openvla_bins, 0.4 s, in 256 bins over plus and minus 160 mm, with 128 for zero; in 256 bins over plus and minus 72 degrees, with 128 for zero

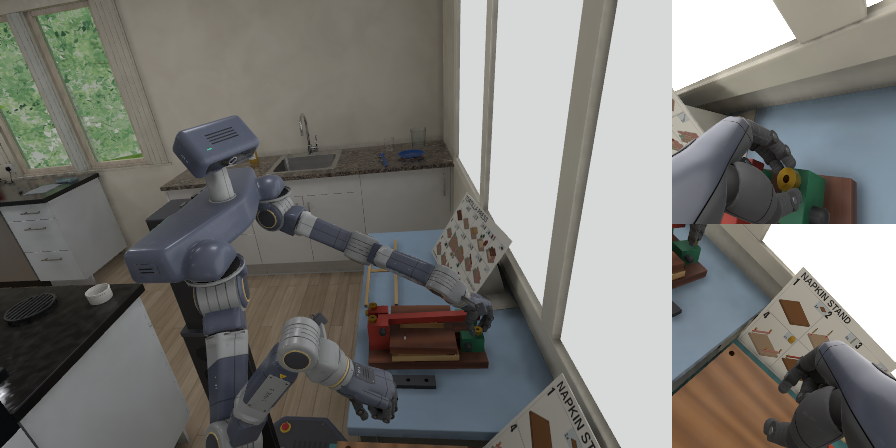R 78 362 722, 13 89 43, 99 -13 -2, 18, tips 15 24 125, 16 69 125, 7 44 74, -10 40 66, -22 39 59. L 404 300 1070, 13 89 43, -87 31 -38, 20, tips 15 -30 124, 24 -65 125, 6 -67 125, -10 -40 66, -21 -39 60. Base. Camera 887, -13 -89 -43

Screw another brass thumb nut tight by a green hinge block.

128 127 129 128 128 128 47 128 128 128 128 128 128 128 128 128 128 128 128 128 128 128 128 127 129 138 196 161 8 128 123 127 127 131 128 128 130 128 128 128 125 129 128 125 128 128 128
